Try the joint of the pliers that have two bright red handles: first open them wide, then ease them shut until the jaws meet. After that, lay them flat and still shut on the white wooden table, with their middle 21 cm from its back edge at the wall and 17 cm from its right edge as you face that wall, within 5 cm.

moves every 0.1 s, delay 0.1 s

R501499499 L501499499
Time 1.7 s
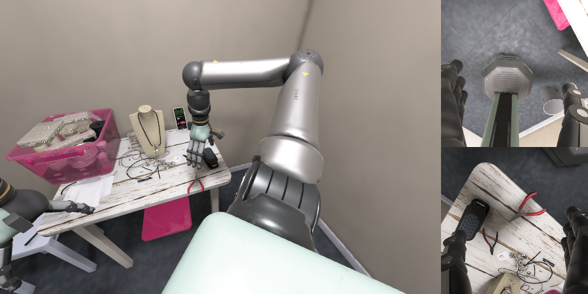C539 R482607376500600500456500410126t500425645i523574647m500574647r477574647e553525362 L406593289500600500544500590126t500576645i523426647m500426647r477426647e402512216

Ri500503499r500503499
Ri500511495r500511495
Ri500517491r500517491
Ri500519489r500519489
Ri500517489r500517489
Ri500512491r500512491
Ri500509493r500509493
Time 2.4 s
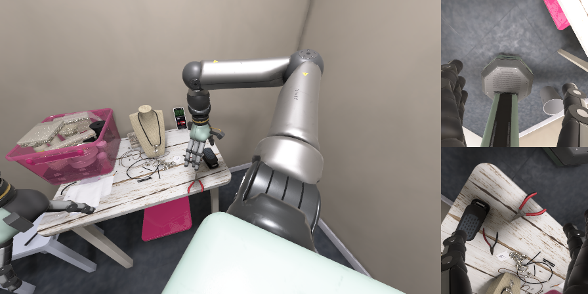C539 R482607376500600500456500410126t500424645i523596635m500574647r477596635e553525362 L406593289500600500544500590126t500576645i523426647m500426647r477426647e402512216

hold
hold
R499498496500505500500t500504500m500496500e497495499
R496498493500512500500t500507500m500493500e495488497
R494497491501516500500t500510500m500490500e493484496 L500499498
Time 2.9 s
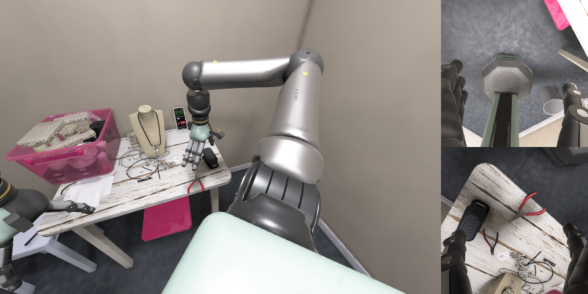C539 R481606375500600500451500413126t500426645i523603629m500571647r477603629e552522361 L406593289500600500544500590126t500576645i523426647m500426647r477426647e402512216

R494497490500517500500t500511500m500490500e493482495
R494497490500517501500t500510500m500490500e493482494
R495497491500517501500t500508500m500489500e492482493
R495497491500517500500t500506499m500489499e491483493
R494497491500517500500t500506499m500489499e490484494
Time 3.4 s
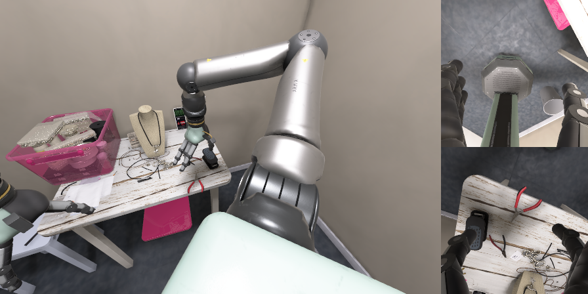C539 R478605371500600500426500433098t500440646i523603629m500555647r477603629e548513358 L406593289500600500544500590126t500576645i523426647m500426647r477426647e402512216

R494497491500518500500t500506500m500490500e492488496
R495496491500518501500t500507500m500489500e494495499
R495497491500517501500t500508500m500489500e495500501
R495497491500517500500t500509500m500488500
R494497490500517500500t500509499m500488500
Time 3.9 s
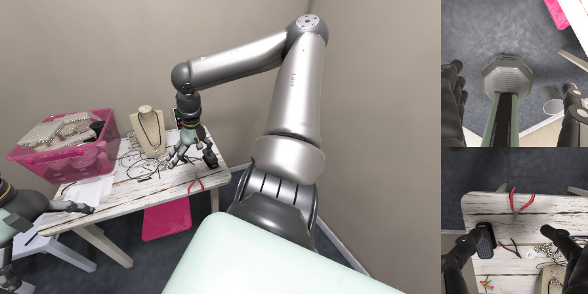C539 R474604366500600500408500461073t500449645i523603629m500539646r477603629e545509357 L406593289500600500544500590126t500576645i523426647m500426647r477426647e402512216

R494497490500517500500t500509500m500488500
R494498491500517500500t500509500m500488500
R495498491500517501500t500509500m500488500
R496497493500513501500t500510500m500488500
Rt500511500m500488500
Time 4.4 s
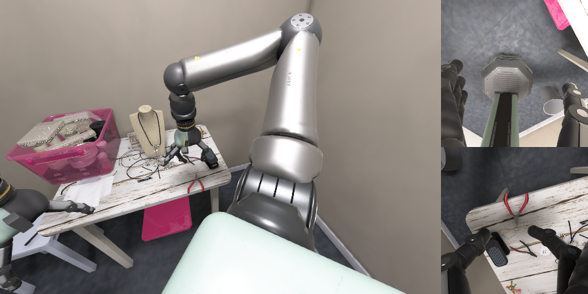C539 R471603362500600500400500492044t500461645i523603629m500522647r477603629e543509357 L406593289500600500544500590126t500576645i523426647m500426647r477426647e402512216

Rt500512500m500493500
R501499499500500500500t500512500m500495500
Rt500512500m500496500
R500500499t500513500 L500500499
R500503498t500513500e498504501 L500504499e500505501
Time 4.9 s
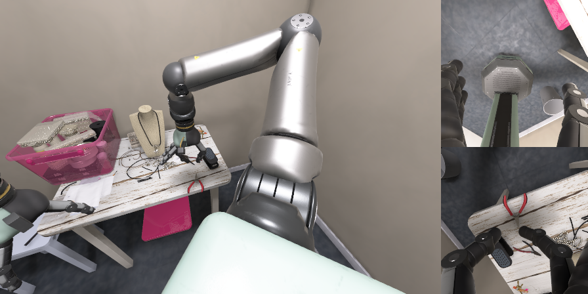C539 R471603362500600500400500495018t500476645i523603629m500512647r477603629e542509357 L406593289500600500544500590126t500576645i523426647m500426647r477426647e402512216

R501509498t500504499i500499501m500493498r500499501e498510500 L501510498e500511501
R501516499t500511495i500497503m500481491r500497503e499517500 L501516498e500517501
R500521499t500502500i500499500m500501500r500499500e498521501 L501521499e500522501
R500526499t500503500m500499500e497524502 L500526499e499525502
R501525499t500509497i500499501m500493496r500498501e498523502 L500525499e499525502
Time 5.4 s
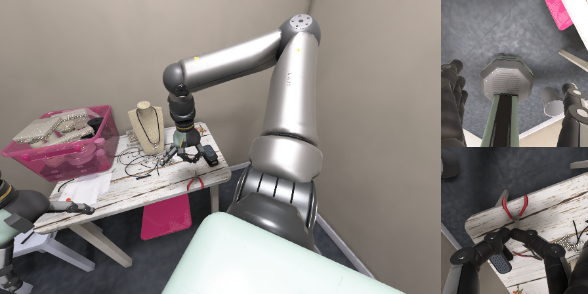C539 R471604362500600500400500495000t500487644i523600631m500504644r477600631e542511358 L406594289500600500544500590126t500576645i523426647m500426647r477426647e401514216

R501520499t500500501i500502498m500505502r500502498e499521501 L500520499e500522501
R501518498t500501500i500501499m500502501r500502499e499521500 L501519498e500521501
R501518498t500499502m500507503r500502499e499520500 L501519498e501520501
R500518499t500500501i500502498e498519500 L501518499e501520501
R500520499i500502498e498520500 L500519499e500521501
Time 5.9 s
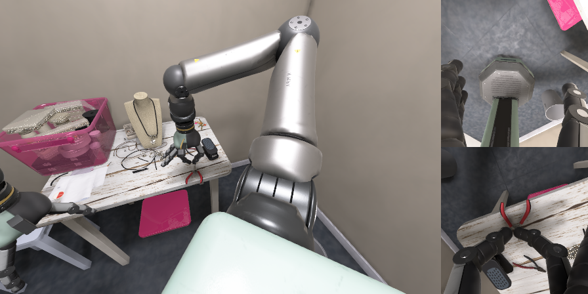C539 R471605362500600500400500495002t500488645i523598633m500508646r477603629e542511358 L406595289500600500544500590126t500576645i523426647m500426647r477426647e401514216

R501520499e498521501 L500520499e500522501
R501518499e499520500 L500519499e500521501
R500518499i500502498e499520500 L501519499e501520501
R500517499e499520500 L501518498e501520501
R501513499e500518498 L501513498e502518501
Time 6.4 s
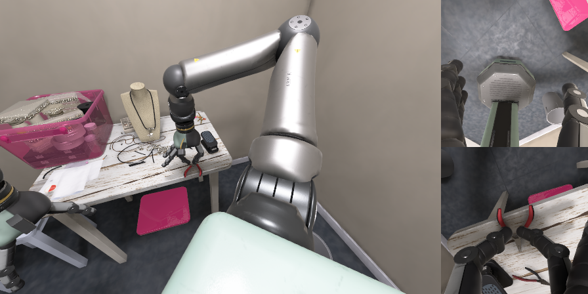C539 R471605362500600500400500495004t500488645i523597634m500510647r477602629e542511358 L406595289500600500544500590126t500576645i523426647m500426647r477426647e401514216

R501507499e499511498 L500507499
hold
hold
hold
hold
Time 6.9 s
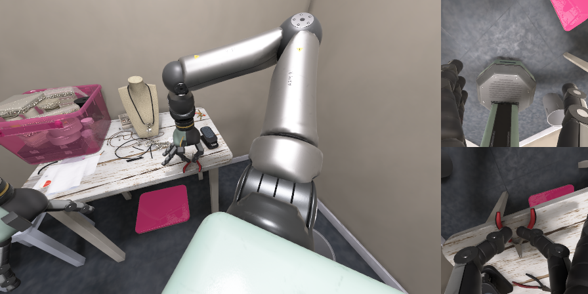C539 R471603362500600500400500495004t500488645i523596635m500510647r477602630e542509357 L406593289500600500544500590126t500576645i523426647m500426647r477426647e402512216

L501500499
R500504499
R501511499
R501515499
R501516499
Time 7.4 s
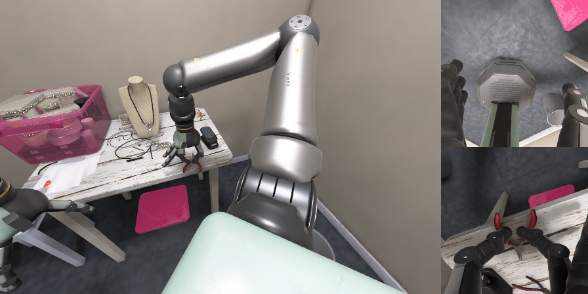C539 R471606362500600500400500495004t500488645i523596635m500510647r477602630e541511359 L406593289500600500544500590126t500576645i523426647m500426647r477426647e402512216

R501515499
R501513499
R501510499
R500508499
R500505498t500497500m500503500
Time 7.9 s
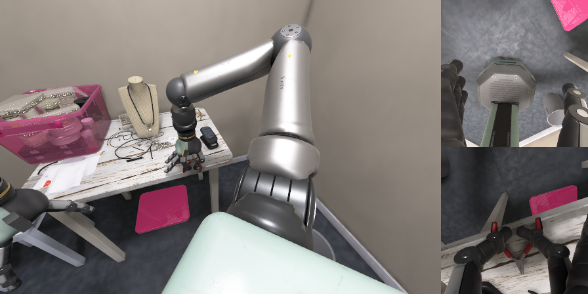C539 R471614362500600500400500495004t500488645i523596635m500510647r477602630e540514361 L406593289500600500544500590126t500576645i523426647m500426647r477426647e402512216

Rt500496500m500505500
Rt500496500m500504500
Rm500503500
hold
hold
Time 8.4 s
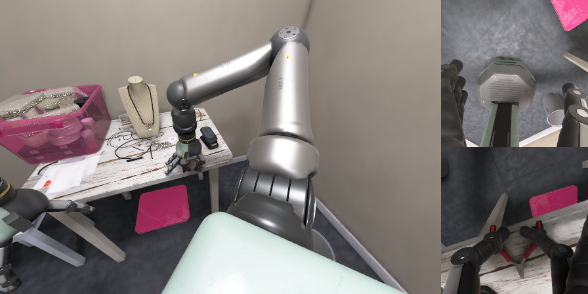C539 R471615362500600500400500495013t500484645i523596635m500515647r477602630e540514361 L406593289500600500544500590126t500576645i523426647m500426647r477426647e402512216

R500499500t500497500m500503500
Rt500495500m500504500
R501499501t500497500m500503500
R501499502t500495500m500505500
R500499503t500498500m500502500
R500499503t500495500m500505500
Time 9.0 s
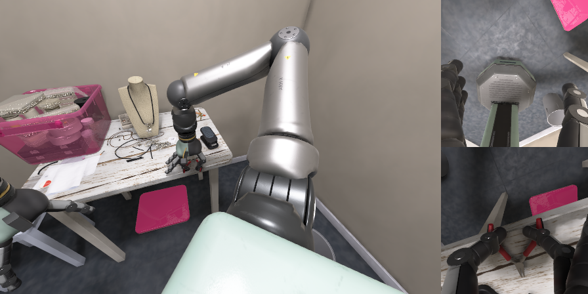C539 R471615363500600500400500495023t500479645i523596635m500520647r477602630e540514361 L406593289500600500544500590126t500576645i523426647m500426647r477426647e402512216

R500499503t500497500m500502500
R500499505t500494500m500505500
Rt500497500m500502500
Rt500494500m500505500
R501499499t500491500m500508500
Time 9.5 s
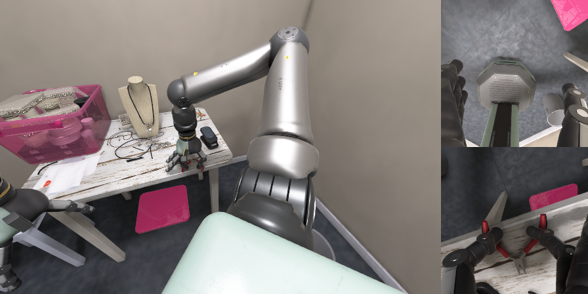C539 R471615365500600500400500495031t500475645i523596635m500524646r477602630e540514361 L406593289500600500544500590126t500576645i523426647m500426647r477426647e402512216

Rt500487499m500512500
Rt500489500m500512500
Rt500494500m500507500
Rm500503500
hold
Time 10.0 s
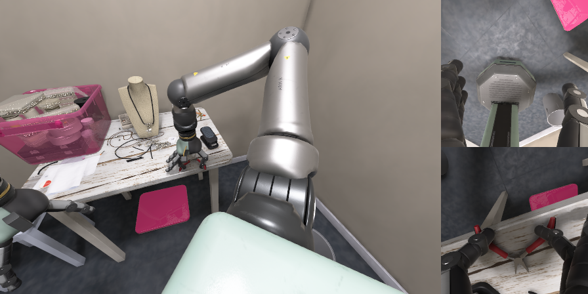C539 R471615365500600500400500495053t500464645i523596635m500535646r477602630e540514362 L406593289500600500544500590126t500576645i523426647m500426647r477426647e402512216

R500497499
R500493499
R501488499
R501484499
R501487499
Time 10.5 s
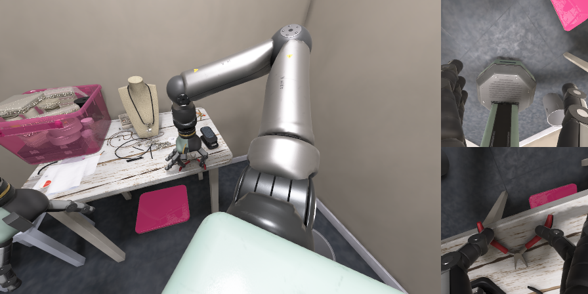C539 R471611365500600500400500495055t500463645i523596635m500536646r477602630e541512360 L406593289500600500544500590126t500576645i523426647m500426647r477426647e402512216

hold
R500498499
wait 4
R501498498
hold
hold
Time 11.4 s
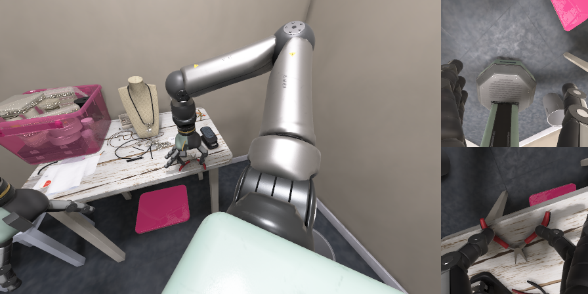C539 R471609364500600500400500495055t500463645i523596635m500536646r477602630e541512360 L406593289500600500544500590126t500576645i523426647m500426647r477426647e402512216

hold
Rt500498501i500503498m500502501
Rt500488503m500511503
Rt500478504i500504497m500525503
Rt500468501i500505496m500533500
Rt500471497i500504496m500528497
